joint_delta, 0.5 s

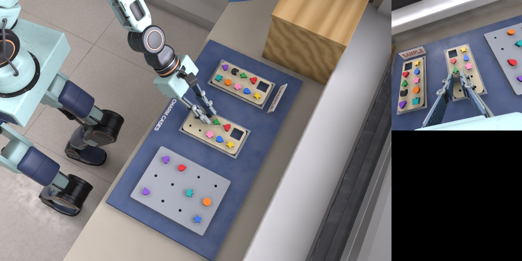R joints -64 38 -50 130 137 11 82, 534 110 50, 59 -8 -80, -14 -99 -1, 19. Torso joints 299. Camera 672 -401 1098, -13 39 -91, 94 35 2

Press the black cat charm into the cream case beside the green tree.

R505527504494511518503481
